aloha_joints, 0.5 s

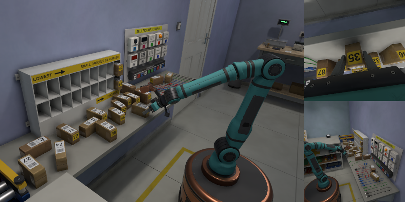R joints -11 -13 132 -47 28 64, 614 33 43, 67 -21 -71, 30 95 0, 51. Base. Camera 386 1201 728, 15 -88 -46, -97 -21 9
[-0.196, -0.232, 2.310, -0.814, 0.483, 1.120, 0.46, 0.000, 0.000, 0.000]

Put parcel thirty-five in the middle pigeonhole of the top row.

[-0.198, -0.230, 2.313, -0.830, 0.479, 1.138, 0.44, 0.000, 0.000, 0.000]
